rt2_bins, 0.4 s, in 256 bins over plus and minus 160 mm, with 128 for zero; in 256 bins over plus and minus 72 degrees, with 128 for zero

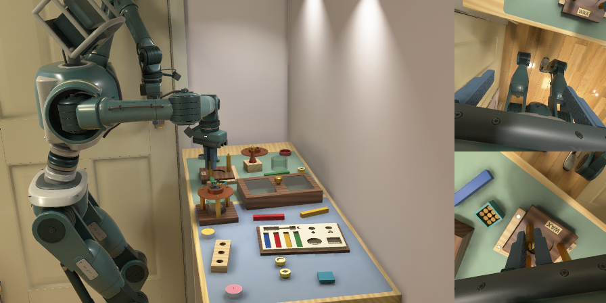R 436 -32 921, -1 0 -100, -73 69 0, 13. L 264 117 1060, 0 0 -100, 0 -100 0, 110. Base. Camera 281 -1812 1594, 11 94 -33, 99 -13 -3

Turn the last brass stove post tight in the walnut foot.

0 128 128 128 128 128 100 233 128 128 128 128 128 128 0 128 128 128
